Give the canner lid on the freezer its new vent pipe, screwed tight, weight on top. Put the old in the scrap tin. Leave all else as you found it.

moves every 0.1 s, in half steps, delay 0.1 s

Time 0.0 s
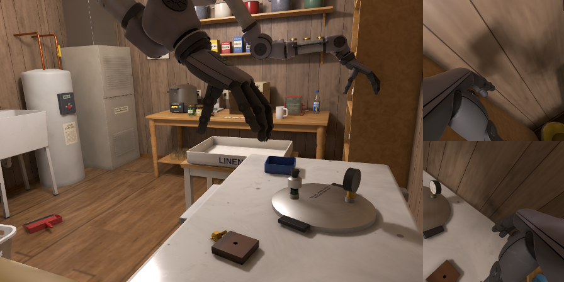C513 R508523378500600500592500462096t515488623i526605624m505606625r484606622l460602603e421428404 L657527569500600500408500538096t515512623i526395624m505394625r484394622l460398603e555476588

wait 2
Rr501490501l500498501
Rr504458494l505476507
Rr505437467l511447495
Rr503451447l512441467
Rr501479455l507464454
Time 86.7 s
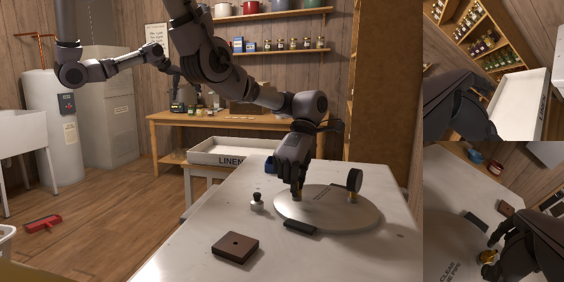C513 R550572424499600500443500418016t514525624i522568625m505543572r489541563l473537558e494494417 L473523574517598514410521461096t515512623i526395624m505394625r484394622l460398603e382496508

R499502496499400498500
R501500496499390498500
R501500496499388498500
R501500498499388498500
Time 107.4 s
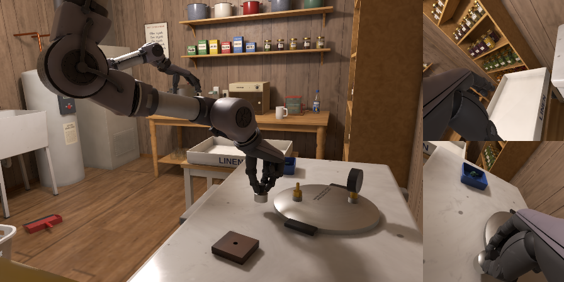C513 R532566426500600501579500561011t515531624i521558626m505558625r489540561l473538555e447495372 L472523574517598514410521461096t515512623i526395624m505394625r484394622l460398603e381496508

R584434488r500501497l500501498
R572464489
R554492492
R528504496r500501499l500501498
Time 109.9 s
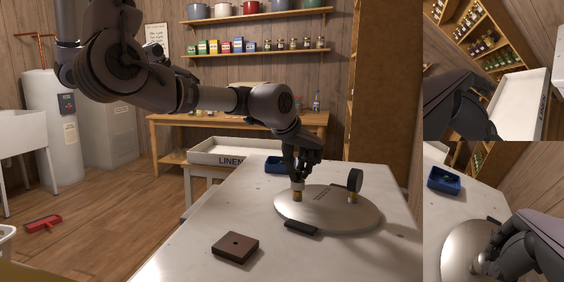C513 R551562423504600505580494559014t515530624i521559626m505558625r488543556l472540551e461496368 L472523574517598514410521461096t515512623i526395624m505394625r484394622l460398603e382496508

Rt500495500i500505500m500506501
R500496500t500493500i501510500m500512501r500498505l500499504
R500480500t500491500i501512499m500514500r500497506l501498506
R500462500t500490500i501512500m500512500r500498507l501498506
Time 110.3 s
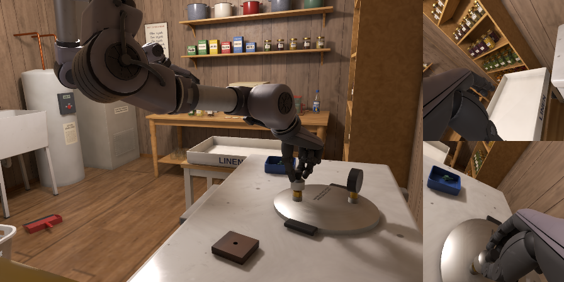C513 R551561423504600505580494559028t515524625i522567626m505567626r488541559l472539553e461496367 L472523574517598514410521461096t515512623i526395624m505394625r484394622l460398603e382496508

R500444500498500501500i501508500r500499505l500499504
R500432500497500503500m500503500r500500504l500500503
R500420500495498506500t500499500l500500502
R502414501495498506500t500501500
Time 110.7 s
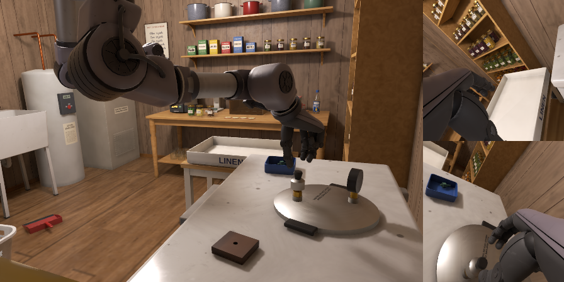C513 R550548423503600503580496559046t515516625i523577626m505577625r489540565l473538559e463494362 L472523574517598514410521461096t515512623i526395624m505394625r484394622l460398603e382496508

R502430501495498504500
R501452502497498503500
R498478501
R500492500
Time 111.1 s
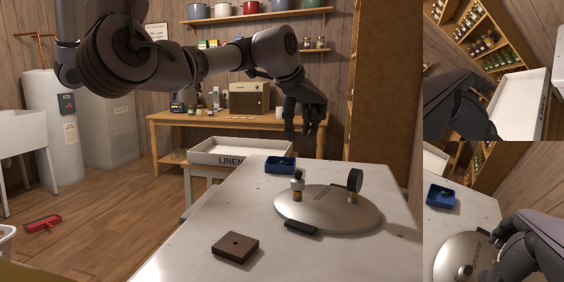C513 R551535424501600500579499561045t515517625i523577626m505577625r489540566l473538559e467492359 L472523574517598514410521461096t515512623i526395624m505394625r484394622l460398603e382496508

hold
hold
hold
hold
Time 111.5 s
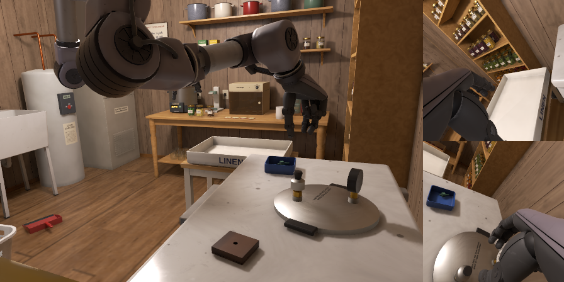C513 R551534424500600500579500561045t515517625i523577626m505577625r489540566l473538559e467492359 L472523574517598514410521461096t515512623i526395624m505394625r484394622l460398603e382496508

hold
hold
hold
hold
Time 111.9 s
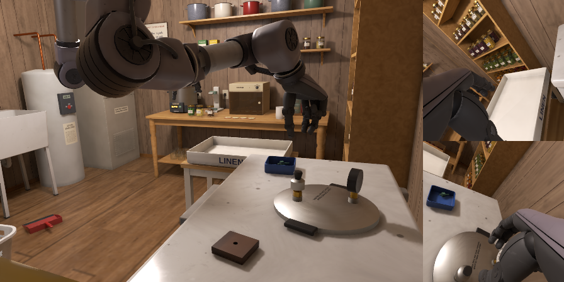C513 R551534424500600500579499561045t515517625i523577626m505577625r489540566l473538559e467492359 L472523574517598514410521461096t515512623i526395624m505394625r484394622l460398603e382496508

hold
hold
hold
hold
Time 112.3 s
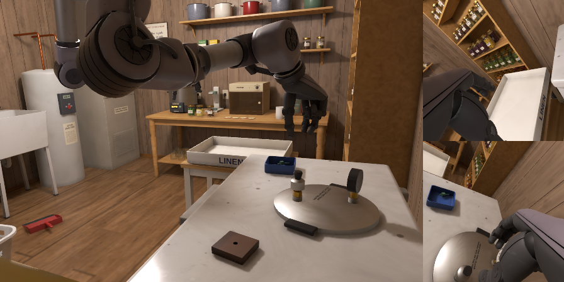C513 R551534424500600500579499561045t515517625i523577626m505577625r489540566l473538559e467492359 L472523574517598514410521461096t515512623i526395624m505394625r484394622l460398603e382496508

done
